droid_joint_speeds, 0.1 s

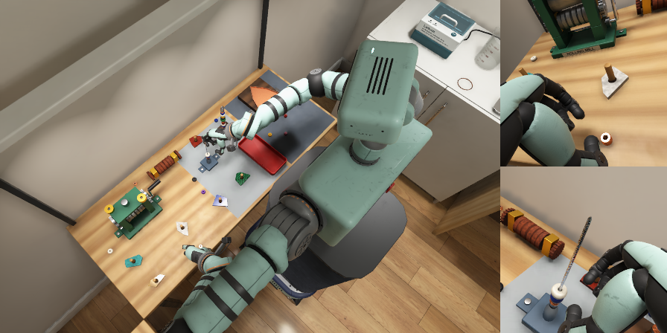R joints 56 17 -71 96 41 -76 114, 427 121 909, -5 41 -91, 99 13 0, 17, tips 14 18 90, 14 59 92, 5 37 62. L joints -14 95 -57 135 -17 -58 171, 213 384 854, 21 -30 -93, -81 -58 0, 13, tips 14 -21 90, 14 -57 91, 5 -37 62. Torso joints 323. Base. Camera -21 432 1970, 26 -31 -91, -71 -70 3

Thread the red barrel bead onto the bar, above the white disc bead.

[-0.50, 0.32, 0.06, 0.85, -0.12, -0.97, 0.81, 0.81, 0.000, 0.000, 0.000, 0.000, 0.000, 0.000, 0.000, 0.000, 0.000, 0.00, 0.00, 0.00, -0.01, -0.01, 0.01, 0.01, 0.83, 0.000, 0.000, 0.000, 0.000, 0.000, 0.000, 0.000, 0.000, 0.000, 0.000, 0.000, 0.000, 0.00]
